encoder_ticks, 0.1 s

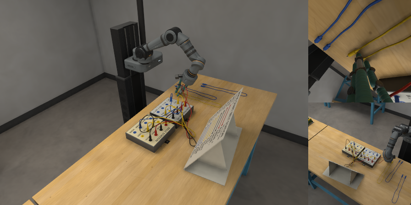R joints 40 -43 52 87 -156 -82 114, 466 -83 20, -47 -3 -88, 88 5 -47, 24. Torso joints 764. Base. Camera 1163 -1201 832, -53 64 -56, 79 61 -5
2500,1558,2634,3042,269,1115,3340,24,764,0,0,2048

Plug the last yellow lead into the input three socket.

2501,1557,2638,3043,267,1120,3339,0,764,0,0,2048
